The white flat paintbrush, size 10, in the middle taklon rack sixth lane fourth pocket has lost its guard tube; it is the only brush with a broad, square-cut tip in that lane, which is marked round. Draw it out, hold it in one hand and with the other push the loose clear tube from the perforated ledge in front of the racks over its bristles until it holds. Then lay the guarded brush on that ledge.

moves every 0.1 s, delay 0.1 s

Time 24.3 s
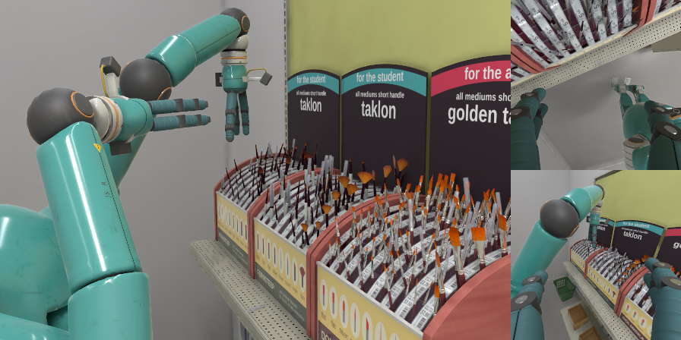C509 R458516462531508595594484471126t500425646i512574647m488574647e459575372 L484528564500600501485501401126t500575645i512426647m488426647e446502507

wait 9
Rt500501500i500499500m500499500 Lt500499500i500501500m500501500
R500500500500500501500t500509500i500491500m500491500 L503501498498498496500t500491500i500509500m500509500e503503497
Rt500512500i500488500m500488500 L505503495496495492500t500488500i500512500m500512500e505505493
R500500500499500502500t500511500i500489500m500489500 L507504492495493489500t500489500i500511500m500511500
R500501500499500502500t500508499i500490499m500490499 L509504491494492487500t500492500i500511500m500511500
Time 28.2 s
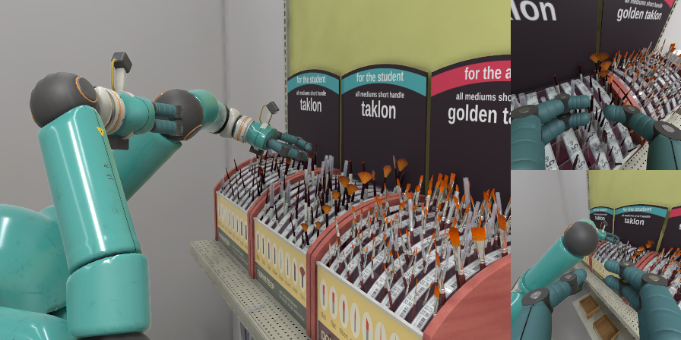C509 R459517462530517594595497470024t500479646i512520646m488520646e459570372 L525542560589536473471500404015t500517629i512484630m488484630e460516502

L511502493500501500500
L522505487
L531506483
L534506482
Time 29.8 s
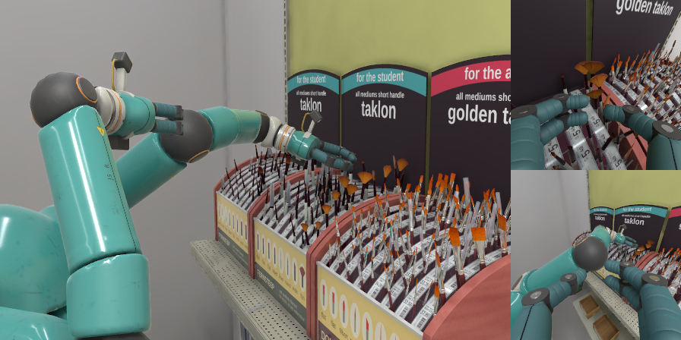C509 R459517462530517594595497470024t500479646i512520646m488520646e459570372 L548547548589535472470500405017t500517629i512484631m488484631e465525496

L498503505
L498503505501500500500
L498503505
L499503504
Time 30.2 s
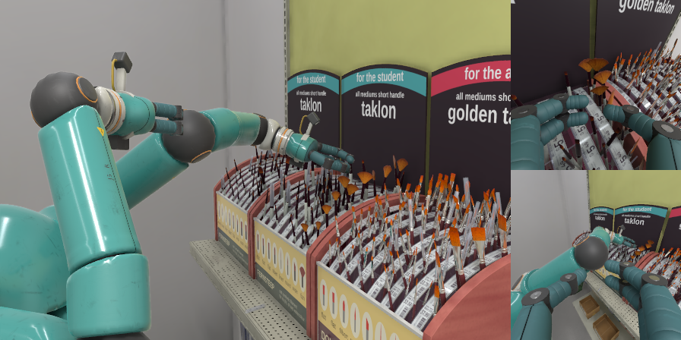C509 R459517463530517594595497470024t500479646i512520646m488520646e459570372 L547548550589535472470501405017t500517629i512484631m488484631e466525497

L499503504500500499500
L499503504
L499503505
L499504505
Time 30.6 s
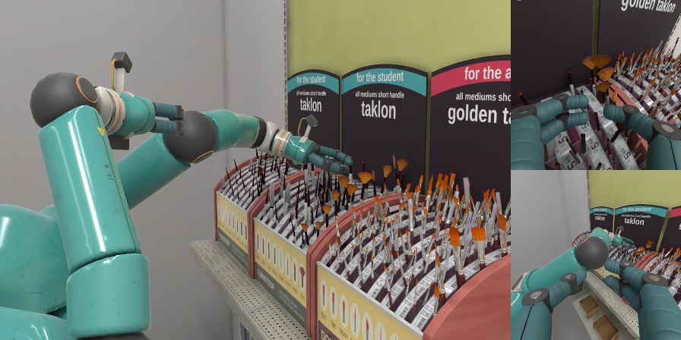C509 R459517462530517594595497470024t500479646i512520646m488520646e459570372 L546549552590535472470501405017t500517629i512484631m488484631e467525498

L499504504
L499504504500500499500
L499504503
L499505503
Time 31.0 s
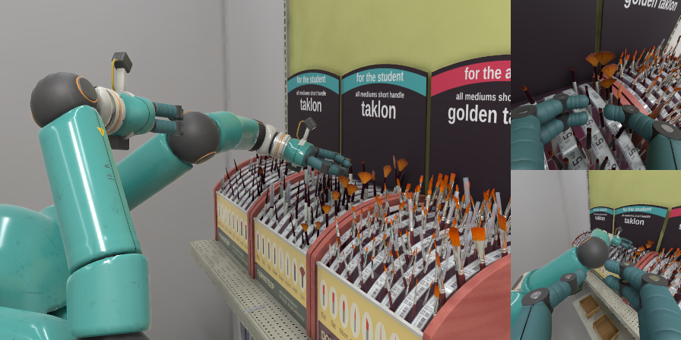C509 R459517463530517594595497470024t500479646i512520646m488520646e459570372 L546551553590534472470501405017t500517629i512484631m488484631e468526500

L499505503500500499500
L499505503
L499505503
L499505503
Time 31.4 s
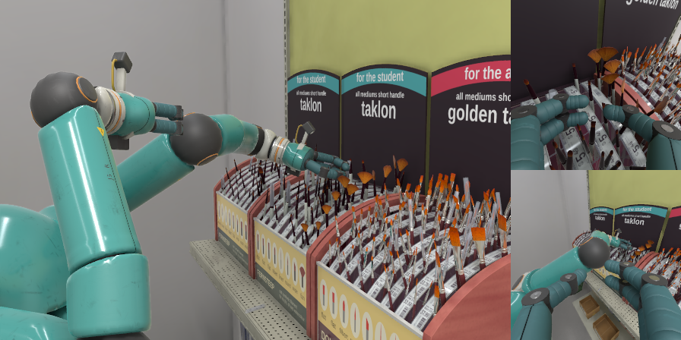C509 R459517463530517594595497470024t500479646i512520646m488520646e459570372 L545553555590533472470501405017t500517629i512484631m488484631e469527500

L499505502500500499500
L498505501
L498506501
L498505501
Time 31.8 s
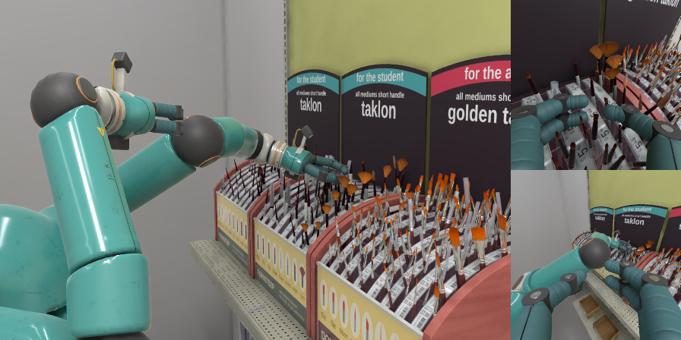C509 R459517463530517594595497470024t500479646i512520646m488520646e459570372 L545556555590532472470502405017t500517629i512484631m488484631e470528501

L498505502499500499500e500498503
L498505502
L498505501500500499500
L498505500
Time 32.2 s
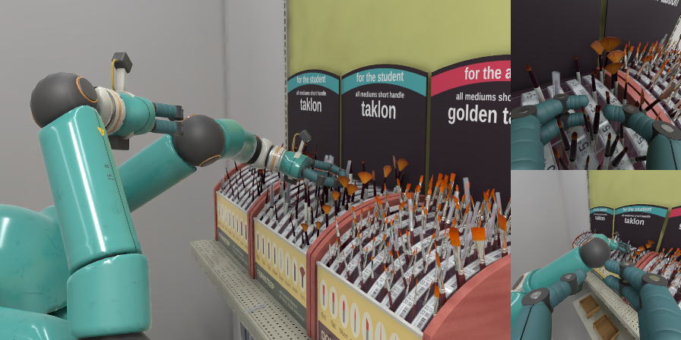C509 R459517463530517594595497470024t500479646i512520646m488520646e459570372 L544558556591531472470502405017t500517629i512484631m488484631e470528502

L498506500
L498506501
L498505501499500499500
hold
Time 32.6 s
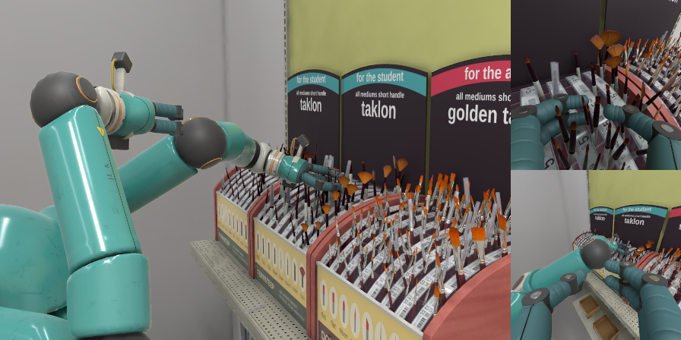C509 R459517463530517594595497470024t500479646i512520646m488520646e459570372 L543560556591530472470501405017t500517629i512484631m488484631e471528502

hold
L500500500
hold
Lt500496500i500504500m500504500
Lt500495500i500505500m500505500
L500499499501500501500i500505500m500505500
Lt500496500i500505500m500505500
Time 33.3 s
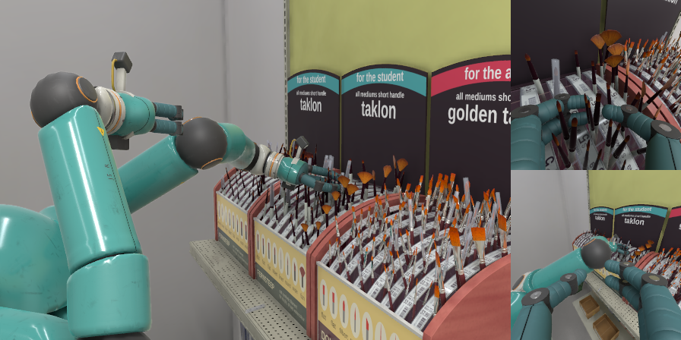C509 R459517463530517594595497470024t500479646i512520646m488520646e459570372 L543560556591530472470501405010t500514629i512487631m488487631e471529502

L500499499500500500500i500505500m500505500
Lt500497500i500505500m500505500
Lt500496500i500505500m500505500
Lt500501500i500500499m500501500
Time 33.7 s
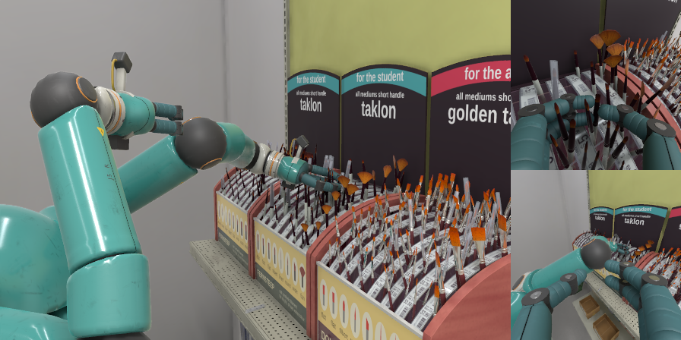C509 R459517463530517594595497470024t500479646i512520646m488520646e459570372 L543560556591530472470501405002t500511630i512492631m488492631e470528501

Lt500499498i500501498m500502498
Lt500497497i500502498m500503497
hold
Lt500496498i500503499m500503499
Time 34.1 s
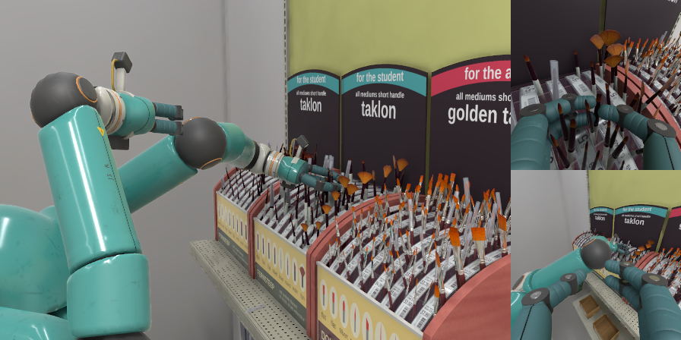C509 R459517463530517594595497470024t500479646i512520646m488520646e459570372 L543560556591530472470501405001t500510629i512493630m488492630e470528501

hold
hold
Li500503499
R501502501499500501500 L500495500
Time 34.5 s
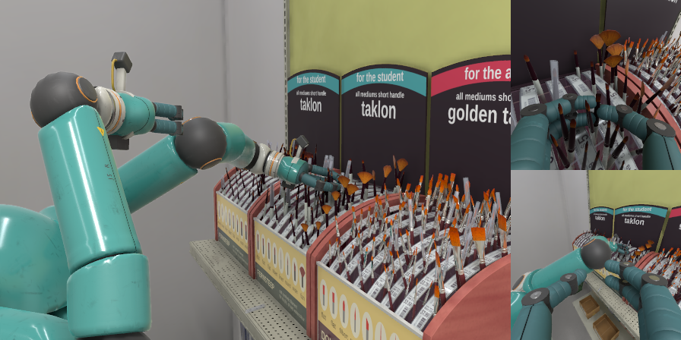C509 R459517463530517594595497470024t500479646i512520646m488520646e459570372 L543560556591530472470501405000t500510629i512493630m488492631e470528501

R502505502499501503500 L500487500
R503507503499502504500 L500478500
R504510503499503504500 L500471499
R504512504499503505500 L501464500e488483501
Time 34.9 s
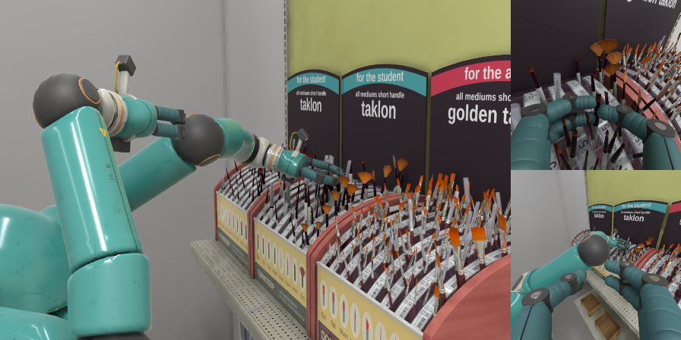C509 R460519464531520593595501468024t500479646i512520646m488520646e459570371 L543553556591530472470501405000t500510629i512493630m488493631e468525501

R505513505499503506500 L501457499
R506515506498504507500 L500452499
R507517506498505508500 L500448499
R507519507497505509500 L500446500
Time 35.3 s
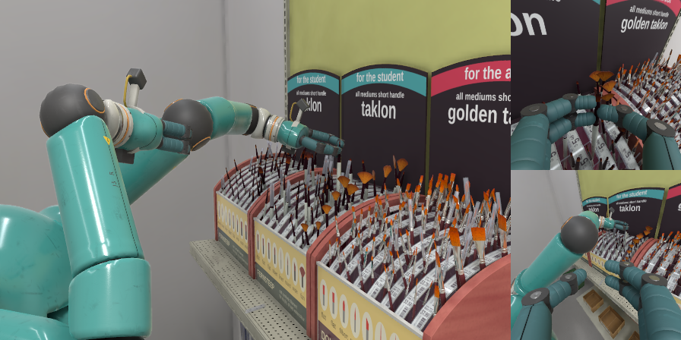C509 R462525466534525591592509463024t500479646i512520646m488520646e459571371 L543534556591531472470501405000t500510629i512493630m488493631e462518502

R508520508497505509500 L500446499e486481509
R509521508497506510500 L496457490498501503500
R509522508498506510500 L487477475496501509500
R509523508497506510500 L481498463494502514500
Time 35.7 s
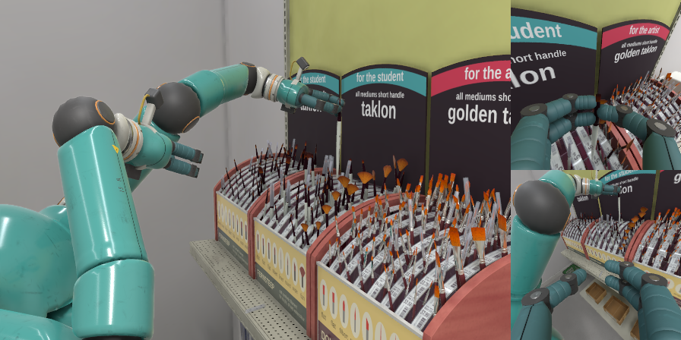C509 R467536470538534586586522454024t500479646i512520646m488520646e459571371 L540514551589535470470497405000t500510629i512493630m488493631e456511503

R509522508497506510500 L478512457494502516500
R509522509497506510500 L478520457493502517500
R509522509497506510500 L477523458493502518500e485504475
R509522509497506510500 L477526459493503518500e485504477
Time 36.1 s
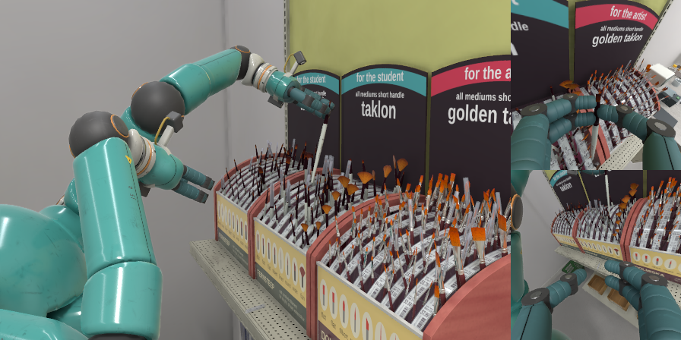C509 R470545473539543581578531446024t500479646i512520646m488520646e460572373 L532520535579550465470482406000t500510629i512493630m488493631e450513491

R509522508498506510500 L477528461493503517500t500497499i500504498m500504498
R509521508498506510500 L478531464493502517500
R510522508497506511500 L478535466494502517500
R509521509497506510500 L478537469494503516500
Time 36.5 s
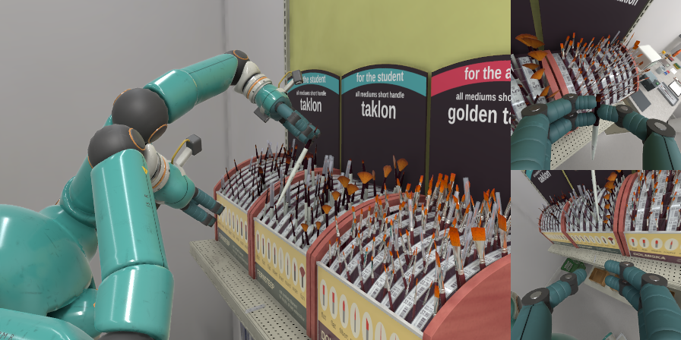C509 R474554476539552576568540438024t500479646i512520646m488520646e462573376 L522533518563564457474465410000t500510629i512494630m488493631e446517481

R509520508497506509500 L479540473494502516500e494511484
R508519507498505509500 L479542476494502515500
R507518507498504508500 L479543478494502514500
R507517506498504507500 L481544480494502514500e499514488
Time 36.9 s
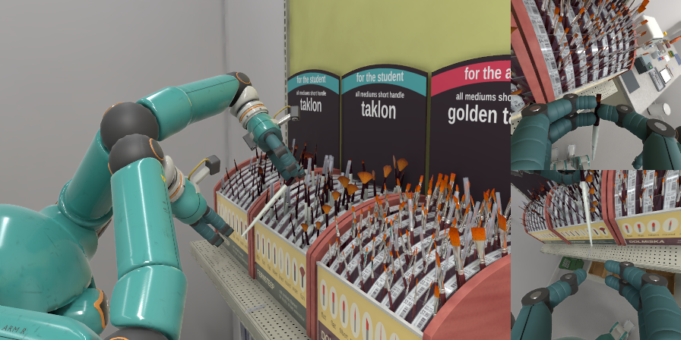C509 R478563479537560571556547432024t500479646i512520646m488520646e463575380 L512551506546572449480452415000t500510629i512494630m488493631e444523474

R507514506498504507500 L482541482495501513500e494504494
R506514506498504507500 L483537484496501511500e494503495
R505512505498504506500 L484532486496501510500e498507494
R504512504499503505500 L487530487496501509500
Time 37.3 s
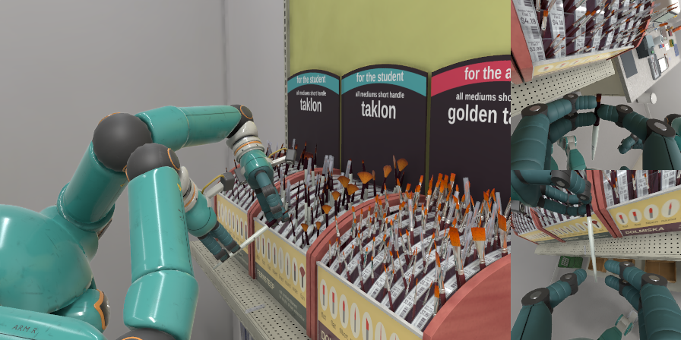C509 R481570482535566567547550427024t500479646i512520646m488520646e465576383 L504568498532575442488443419000t500510629i512494630m488493631e441526471

R504510504499503504500 L489527489497501508500
R504509504499503504500 L490522491498501507500
R504507503499502504500 L492518492498501506500e501504498
R502506502 L495513495498501504500e500498501
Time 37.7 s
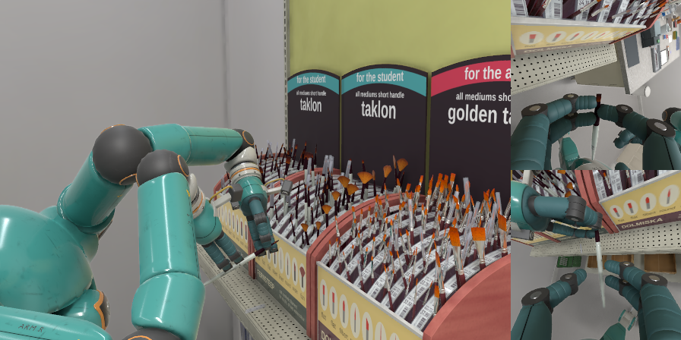C509 R482574483533569564540551424024t500479646i512520646m488520646e466577385 L499579493523576439494438422000t500510629i512494630m488493631e442530469

R501503501 L498505498e500497502
Le499498500
hold
hold
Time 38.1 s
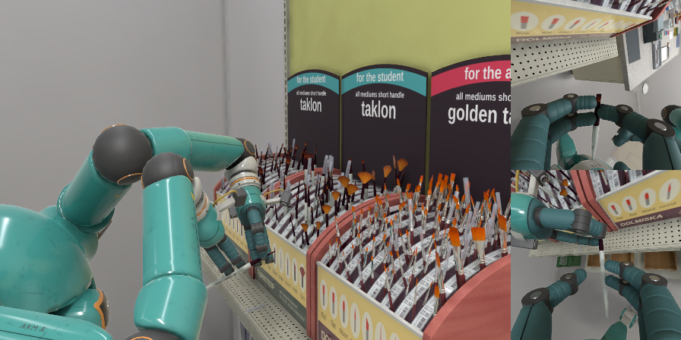C509 R483575484533569564539552424024t500479646i512520646m488520646e465577385 L498581493521575437495437423000t500510629i512494630m488493631e442529469

R504508501500500499500t500503500i500499500m500499500 L500501500
R507514503500500497500t500510497i500493498m500493498
R508516506500499497500t500504499i500498500m500498500
R507514507500499497500t500510497i500492498m500492498
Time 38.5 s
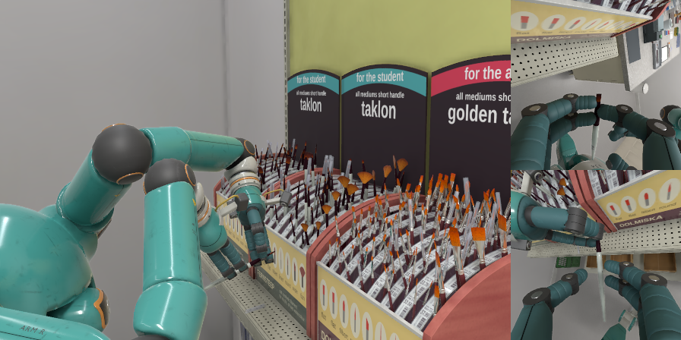C509 R485580485534569564541550424014t500485644i512516646m488516646e465581385 L498581492520575437495437423000t500510629i512494630m488493631e442529469

R506511507t500500501i500500501m500500501
R504508507t500497502i500501501m500501501
R502505504t500494502
hold
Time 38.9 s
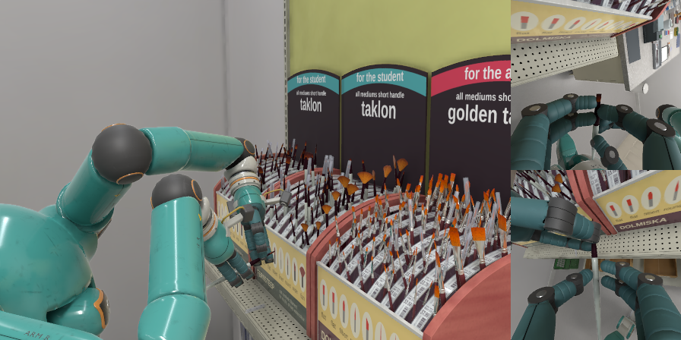C509 R487584488535568564542550424013t500485645i512515646m488515646e465583386 L498581493520575437495437423000t500510629i512494630m488493631e442529469

hold
hold
Rt500504500i500496500m500496500
Rt500505500i500495500m500495500
Rt500505500i500495500m500495500
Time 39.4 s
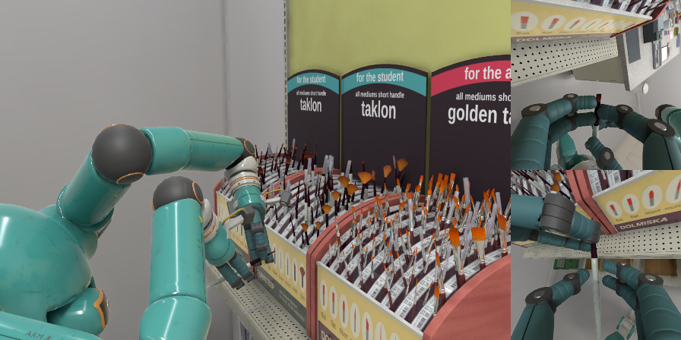C509 R487584488535568564542550424012t500485646i512514647m488514647e465583386 L498581493520575437495437423000t500510629i512494630m488493631e442529469

Rt500505500i500495500m500495500
Rt500505500i500495500m500495500
Rt500501500i500495500m500499500 Lt500496498m500502499
Rt500504498i500497498m500497498
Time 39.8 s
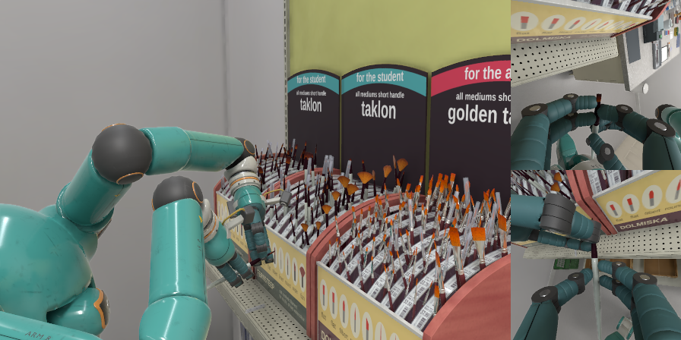C509 R487584487535568564542550424006t500488646i512510647m488511647e465583386 L498581493520575437495437423000t500510629i512494630m488493631e442529469

Rt500511495i500493496m500492496
Rt500517491i500489494m500487494
Rt500517491i500488494m500487494
Ri500488495
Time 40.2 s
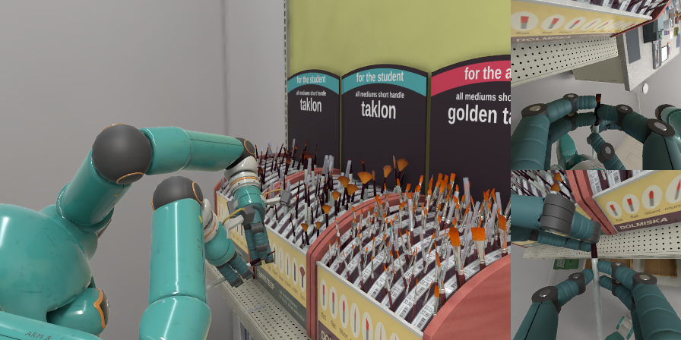C509 R487584488535568564542550424003t500490645i512509646m488510646e465583386 L498581493520575437495437423000t500510629i512494630m488493631e442529469

Rm500486494
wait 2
L501500500t500498499i500502499m500501500
Lt500501500i500501500m500501500
L502500500t500502500i500499500m500498500
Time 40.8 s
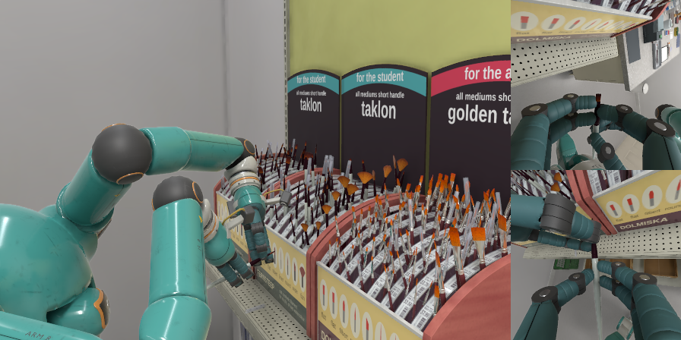C509 R487584488535568564542550424003t500490645i512510646m488510646e465583386 L498581492520575437495437423000t500510629i512493631m488493631e442529469

L502499501t500503500i500497500m500497500
L502495504t500504500i500496500m500495500
L502490508t500507500i500490500m500491500
L504484514m500492500
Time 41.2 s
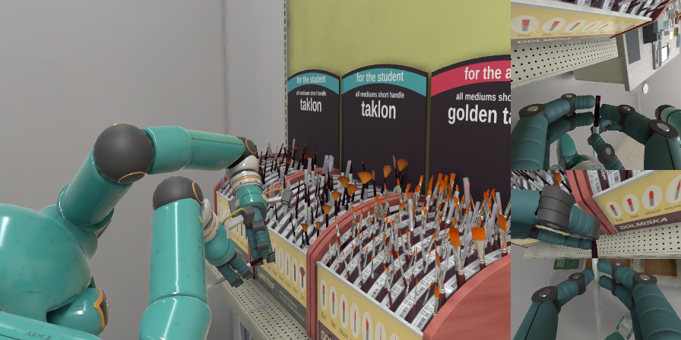C509 R487584487535568564542550424003t500490645i512510646m488510646e465583386 L499580494520575437495437423007t500514630i512490631m488490631e443528471

L506482519501502499500m500494500
L504492521502508498500
L500505521503514496500
L497513520503517495500
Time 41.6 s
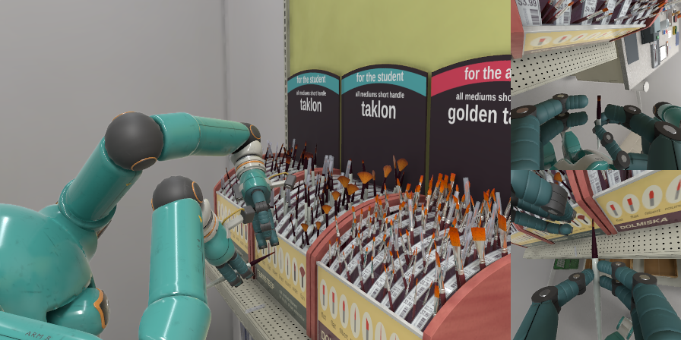C509 R487584487535568564542550424003t500490645i512510646m488510646e465583386 L500575502517576437488439422019t500519630i512483631m488483631e449524478

L495515519504517495500e515499515
L495516518504518495500
L495516518504518495500
L496516519504518495500
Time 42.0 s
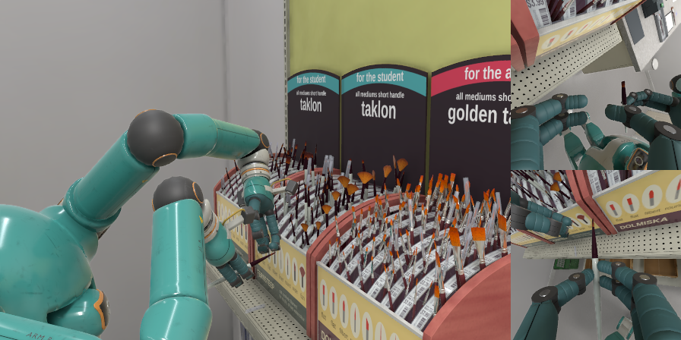C509 R487584488535568564542550424003t500490645i512510646m488510646e466583387 L498582510506579438463445425020t500520630i512482631m488482631e456524484

L496516519505518495500
L495516518505518494500
R500500500 L495516518504517494500
L495516518504517495500
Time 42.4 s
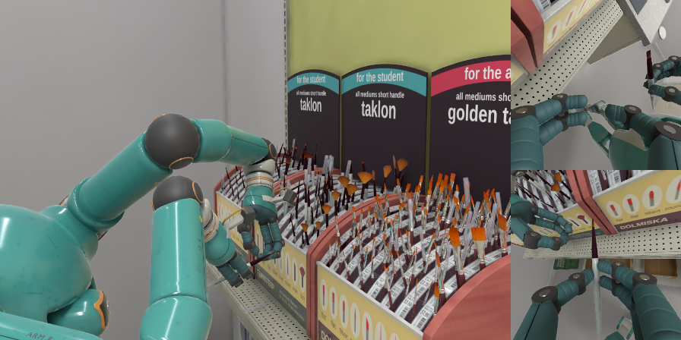C509 R487584488535568564542550424003t500490645i512510646m488510646e466583387 L496589518497582443440453435020t500520630i512482631m488482631e461527488

L495516519504518495500e509503509
L495516518504518495500e508503508
Rt500515493i500487494 L495516518505518495500e508505507
L495516518505518495500e506504505
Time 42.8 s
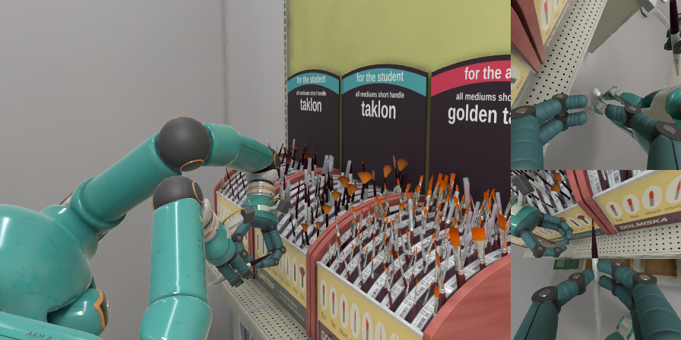C509 R487584488535568564542550424003t500490645i512510646m488510646e465583386 L493596526489586450421462451020t500520630i512482631m488482631e465528492

L496516517504518495500
L496515516504518495500
L496513516504517494500
L497513515504517494500
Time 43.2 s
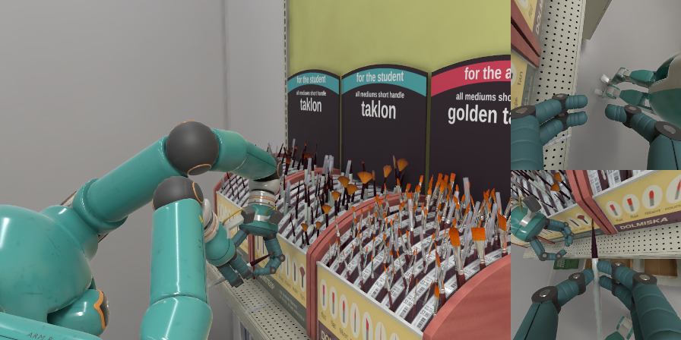C509 R487584488535568564542550424003t500490645i512509646m488510646e466583387 L491603534484590459408471473020t500520630i512482631m488482631e468530494

L497513515504518495500
L498513515505518495500
L499512514504517494500
L499511512504517494500e500500500
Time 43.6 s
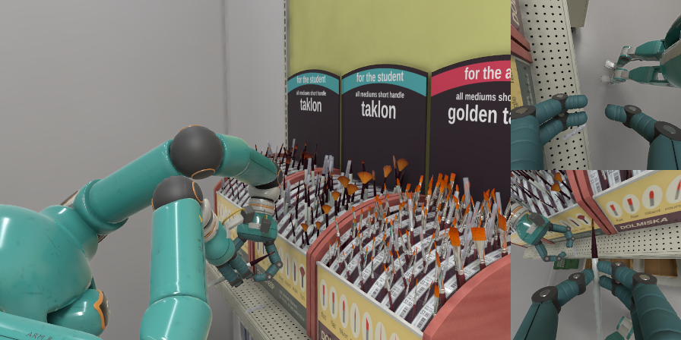C509 R487584488535568564542550424003t500490645i512509646m488510646e466583387 L490608541482593469402480496020t500520630i512482631m488482631e469532495

L498511512504518494500e499499499
L499510511504518494500e499500498
L500510511504517494500e500502498
L500509511504517494500e499500498
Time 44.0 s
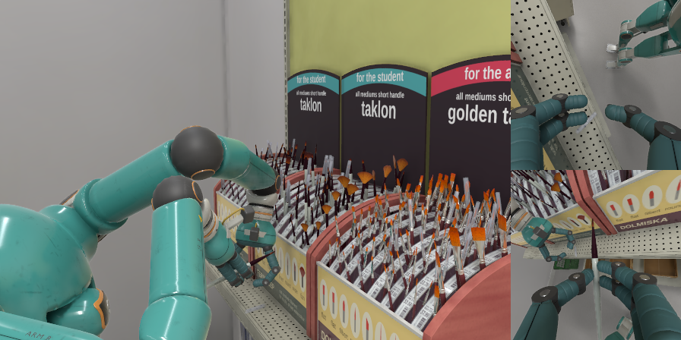C509 R487584488535568564542550424003t500490645i512509646m488510646e466583386 L490613546483596479403488521020t500520630i512482631m488482631e469532494

L500509511504518494500e499500498
L500509510504518494500e499499500
L501508510504517494500e499500498
L501508510504517494500e501507495
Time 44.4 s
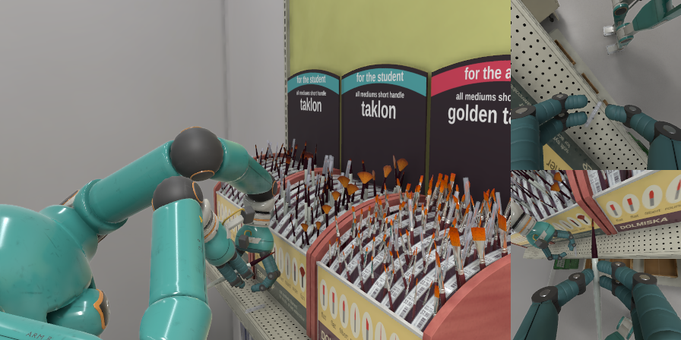C509 R487584488535568564542550424003t500490645i512509646m488510646e466583387 L490617551488599489411494546020t500520630i512482631m488482631e469532494

L500509510504518494500e503512494
L501507510503517494500
L500508509503515495500
L500507507503513496500
